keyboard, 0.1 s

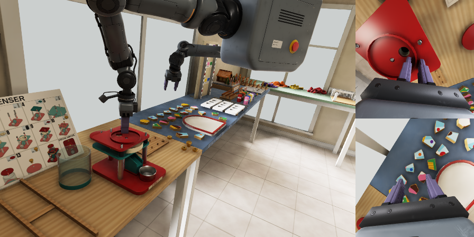R -8 328 1429, -10 93 36, 96 0 27, 57. L -173 390 850, 0 100 -1, -28 1 96, 21. Base. Camera 550, 4 35 94, 99 -12 0

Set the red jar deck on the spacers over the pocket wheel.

-
